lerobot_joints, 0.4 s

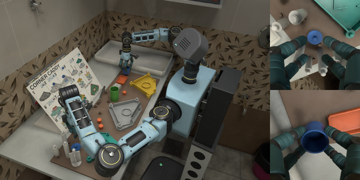R joints 114 40 -117 80 -70 82 124, 550 -240 75, 0 0 -100, -1 100 0, 28, tips 19 -22 130, 19 22 131, -19 22 130, -19 -23 130. L joints 84 82 -66 109 95 -107 8, 409 393 122, 0 0 -100, -94 34 0, 25, tips 19 21 130, 19 -21 131, -19 -20 131, -19 20 131. Torso joints 612. Base. Camera -134 835 904, 38 -68 -63, -85 -52 4
{"right_j1.pos": 113.6, "right_j2.pos": 39.8, "right_j3.pos": -117.2, "right_j4.pos": 80.3, "right_j5.pos": -70.3, "right_j6.pos": 81.7, "right_j7.pos": 124.1, "right_grip.pos": 25, "right_thumb_x.pos": 19.1, "right_thumb_y.pos": -22.2, "right_thumb_z.pos": 130.0, "right_index_x.pos": 18.6, "right_index_y.pos": 21.9, "right_index_z.pos": 130.5, "right_middle_x.pos": -18.6, "right_middle_y.pos": 21.7, "right_middle_z.pos": 130.4, "right_ring_x.pos": -18.6, "right_ring_y.pos": -22.5, "right_ring_z.pos": 130.5, "left_j1.pos": 83.7, "left_j2.pos": 81.7, "left_j3.pos": -66.4, "left_j4.pos": 108.9, "left_j5.pos": 94.9, "left_j6.pos": -106.7, "left_j7.pos": 8.1, "left_grip.pos": 22, "left_thumb_x.pos": 18.6, "left_thumb_y.pos": 20.6, "left_thumb_z.pos": 130.4, "left_index_x.pos": 18.6, "left_index_y.pos": -20.5, "left_index_z.pos": 130.9, "left_middle_x.pos": -18.6, "left_middle_y.pos": -20.1, "left_middle_z.pos": 130.9, "left_ring_x.pos": -18.6, "left_ring_y.pos": 20.0, "left_ring_z.pos": 130.9, "t1.pos": 612.1, "forward.pos": 0.0, "left.pos": 0.0, "turn_left.pos": 0.0}

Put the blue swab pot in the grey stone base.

{"right_j1.pos": 118.0, "right_j2.pos": 36.7, "right_j3.pos": -113.0, "right_j4.pos": 94.5, "right_j5.pos": -68.0, "right_j6.pos": 82.9, "right_j7.pos": 133.6, "right_grip.pos": 12, "right_thumb_x.pos": 18.0, "right_thumb_y.pos": -15.2, "right_thumb_z.pos": 128.0, "right_index_x.pos": 18.6, "right_index_y.pos": 6.9, "right_index_z.pos": 125.5, "right_middle_x.pos": -18.6, "right_middle_y.pos": 7.7, "right_middle_z.pos": 125.4, "right_ring_x.pos": -18.6, "right_ring_y.pos": -6.6, "right_ring_z.pos": 125.4, "left_j1.pos": 83.6, "left_j2.pos": 81.6, "left_j3.pos": -66.4, "left_j4.pos": 108.8, "left_j5.pos": 94.9, "left_j6.pos": -106.7, "left_j7.pos": 8.1, "left_grip.pos": 22, "left_thumb_x.pos": 18.6, "left_thumb_y.pos": 20.1, "left_thumb_z.pos": 130.4, "left_index_x.pos": 18.6, "left_index_y.pos": -20.3, "left_index_z.pos": 130.8, "left_middle_x.pos": -18.6, "left_middle_y.pos": -20.8, "left_middle_z.pos": 130.9, "left_ring_x.pos": -18.6, "left_ring_y.pos": 20.9, "left_ring_z.pos": 130.9, "t1.pos": 612.0, "forward.pos": 0.0, "left.pos": -0.1, "turn_left.pos": 0.0}
